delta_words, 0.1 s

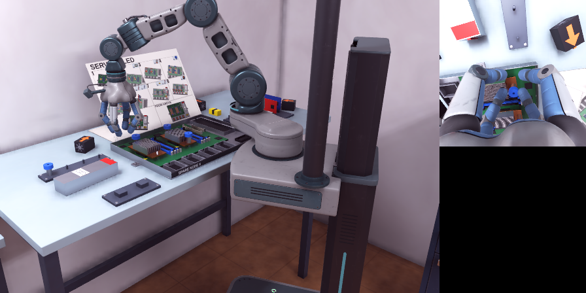R -320 487 1303, 1 100 0, 14 0 99, 37, tips 0 -28 158, 28 0 158, 0 28 157, -28 0 157. Base. Camera 584, 0 39 92, 100 0 0

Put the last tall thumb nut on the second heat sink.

R left 33 up 3 near 29 ccw 17 open 1t500501499i500500500m500500500r500500500 B500500500
